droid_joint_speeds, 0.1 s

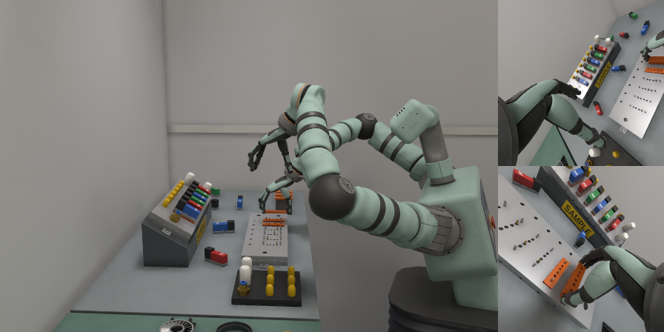R joints 134 48 -101 99 -113 63 -132, 588 -2 68, 0 0 -100, 94 35 0, 63, tips 13 2 105, 17 77 105, 3 78 105. L joints 118 83 -48 106 138 -129 98, 503 248 266, 0 0 -100, -100 0 0, 81, tips 13 10 103, 18 -89 104, 3 -90 105. Torso joints 120. Base. Camera 52 1368 549, 41 -89 -22, -91 -42 0

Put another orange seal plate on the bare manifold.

[0.03, -0.44, 0.04, -0.15, -0.10, 0.09, 0.30, 0.40, 0.000, 0.000, 0.000, 0.000, 0.000, 0.000, 0.000, 0.000, 0.000, 0.01, 0.00, 0.00, 0.00, 0.00, 0.00, 0.01, 0.00, 0.000, 0.000, 0.000, 0.000, 0.000, 0.000, 0.000, 0.000, 0.000, 0.000, 0.000, 0.000, 0.00]
